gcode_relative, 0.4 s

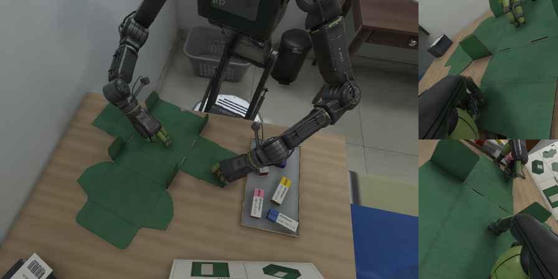R 499 -95 15, 3 3 -100, 14 99 3, 96, tips 15 -12 123, 24 106 124, 6 106 125, -10 40 66, -21 39 60. L 504 202 1, 12 -13 -98, -65 74 -18, 26, tips 14 -18 106, 16 -75 107, 6 -44 75, -10 -40 66, -22 -39 60. Base. Camera 778 271 798, -41 -20 -89, -48 88 2

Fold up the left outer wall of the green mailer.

T1 G91 G1 X0.1 Y0.3 Z0.0 A0.0 B0.0 C0.0 S88.5
T1 M100 (thumb) -0.9 -0.5 -0.4
T2 G91 G1 X0.1 Y-2.6 Z0.2 A0.0 B0.0 C0.0 S26.2
T2 M100 (thumb) 2.9 0.3 0.8
